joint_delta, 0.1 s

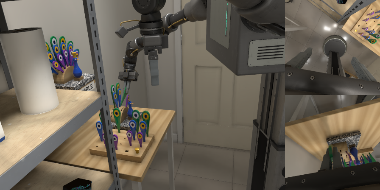R joints 63 51 -113 32 -33 58 25, 518 -571 117, 20 53 -82, -94 35 0, 5. L joints 120 22 -100 138 -70 19 -153, 362 139 440, 0 0 -100, 0 -100 0, 110. Torso joints 905. Base. Camera 382 836 663, 2 -93 -38, -100 1 -8

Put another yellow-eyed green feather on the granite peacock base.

R499499507507497490501495
